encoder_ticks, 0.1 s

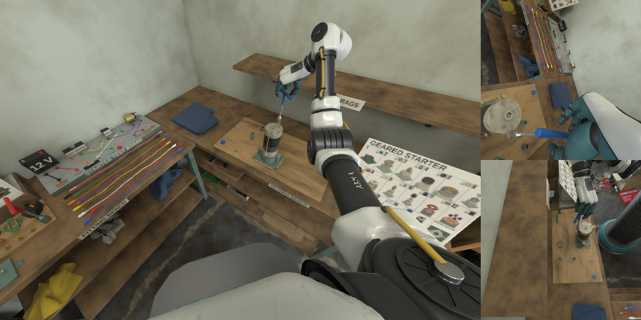R joints 65 26 66 50 -103 -75, 633 -372 387, 36 -12 -92, 32 95 0, 20, tips 15 22 124, 15 72 126, 6 43 74, -10 40 66, -21 39 60. Torso joints 426. Base. Head -15 50. Camera 69 -25 724, 62 -17 -77, -27 -96 0
2790,2343,2799,2622,870,1193,20,15,22,124,15,72,126,6,43,74,-10,40,66,-21,39,60,426,0,0,2048,1872,2615

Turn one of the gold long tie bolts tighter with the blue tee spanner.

2799,2343,2782,2628,866,1173,20,15,21,124,15,71,126,6,43,74,-10,40,66,-21,39,60,426,0,0,2048,1871,2615
